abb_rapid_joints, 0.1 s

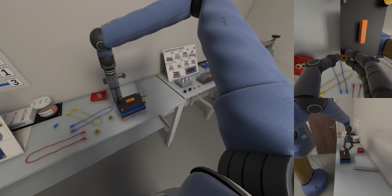R joints 119 24 -116 110 -69 20 -10, 709 -63 120, -1 0 -100, -100 -6 1, 13, tips 0 -18 176, 15 15 177, -15 19 178. Torso joints 619. Base. Camera 134 -38 593, 69 -29 -66, -39 -92 0
MoveAbsJ [118.5,24.5,-116.2,109.9,-68.8,19.7,-10.4], vmax, fine, tool0;
g_MoveTo 12.8;
Set_thumb [0.0,-18.4,176.4];
Set_index [15.2,15.3,177.1];
Set_middle [-15.2,18.5,178.3];
Set_torso [619.3];
Set_base [0.0,0.0,0.0];

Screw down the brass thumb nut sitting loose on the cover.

MoveAbsJ [116.8,25.3,-113.8,109.8,-70.9,18.9,13.1], vmax, fine, tool0;
g_MoveTo 0.5;
Set_thumb [0.0,-10.1,173.3];
Set_index [15.2,11.3,175.8];
Set_middle [-15.2,9.7,175.2];
Set_torso [618.4];
Set_base [0.0,0.1,0.0];
